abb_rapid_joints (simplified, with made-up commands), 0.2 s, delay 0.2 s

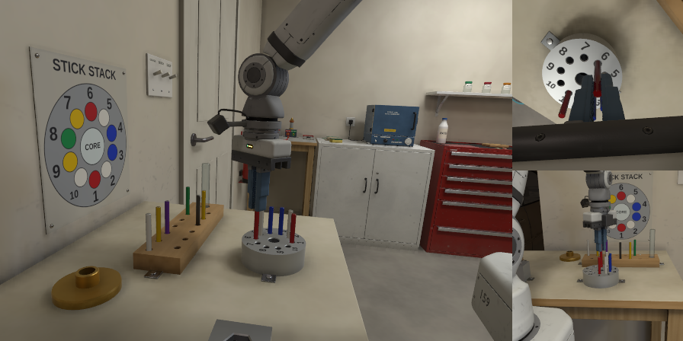R joints 11 25 112 0 43 -66, 533 -93 110, 0 0 -100, 82 -57 0, 8. Torso joints 502. Camera 398 442 283, 25 -95 -20, -96 -26 5
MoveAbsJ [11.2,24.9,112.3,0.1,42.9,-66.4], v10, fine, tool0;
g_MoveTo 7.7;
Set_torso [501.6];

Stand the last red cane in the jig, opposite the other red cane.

MoveAbsJ [11.2,27.2,113.1,0.1,39.7,-66.4], v60, fine, tool0;
g_MoveTo 0.0;
